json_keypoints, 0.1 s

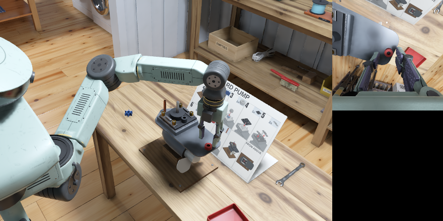R 717 -104 250, 0 0 -100, 37 -93 0, 42. Base. Camera 112 -639 1008, 48 61 -63, 79 -61 0
{"arm": {"points": [717.7, -103.7, 370.1, 705.9, -75.5, 250.1, 728.8, -132.7, 250.2]}, "base": [0.0, 0.0, 0.000]}

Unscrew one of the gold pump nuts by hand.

{"arm": {"points": [734.6, -78.9, 401.1, 727.0, -61.3, 281.1, 741.4, -97.1, 281.2]}, "base": [0.0, 0.2, 0.000]}
